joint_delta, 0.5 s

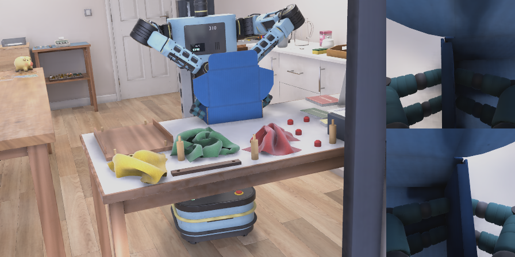R joints 102 18 -129 104 -128 67 9, 535 -99 10, 60 -18 -78, -1 -98 22, 4, tips 18 -7 106, 19 14 107, -19 11 106, -19 -10 103. L joints 105 29 -129 111 -131 59 10, 528 123 18, 59 6 -81, 0 -100 -7, 5, tips 19 9 107, 19 -12 106, -19 -10 106, -19 14 106. Torso joints 590. Base. Camera 2247 -414 491, -95 14 -28, 17 98 -7

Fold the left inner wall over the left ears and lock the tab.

R494495494497488505513496t500506495i500486489m500489491r500506497 L483450491474491553513495t500498500i500502500m500501500r500500500 T498 B500500500
